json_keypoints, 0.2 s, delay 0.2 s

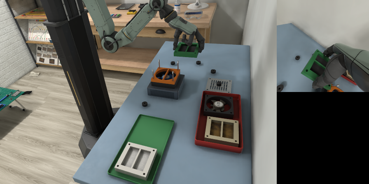R 557 107 155, 2 0 -100, 99 13 2, 106, tips 20 -5 149, 30 121 150, 8 120 150, -13 52 67. Camera 876 -818 623, -46 66 -60, 86 50 -12
{"arm": {"points": [554.0, 106.3, 275.1, 494.1, 98.3, 153.6, 619.5, 114.8, 156.6], "thumb": [19.9, -4.9, 149.0], "index": [30.5, 120.9, 149.9], "middle": [8.0, 120.3, 149.9], "ring": [-13.4, 51.6, 67.4]}}

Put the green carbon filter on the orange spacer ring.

{"arm": {"points": [535.1, 32.4, 294.7, 481.5, 24.9, 174.0, 592.1, 40.4, 175.5], "thumb": [20.9, 35.1, 149.5], "index": [29.5, 100.3, 153.0], "middle": [7.6, 100.8, 149.9], "ring": [-13.3, 51.5, 67.4]}}
